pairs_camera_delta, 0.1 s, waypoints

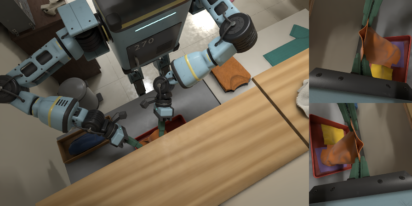R -65 175 789, 79 50 35, 26 24 -93, 3. L 27 128 803, -5 97 24, -25 -25 94, 3. Base. Camera 1045, -6 -37 -93

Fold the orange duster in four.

R: position x=+11 y=+24 z=+4 rotation rx=-3.0 ry=+1.1 rz=-0.3 grip=+1 | L: position x=+11 y=+23 z=+5 rotation rx=-3.0 ry=+1.2 rz=-0.3 grip=+1 | base forward=+0 left=+0 turn_left=+0.0
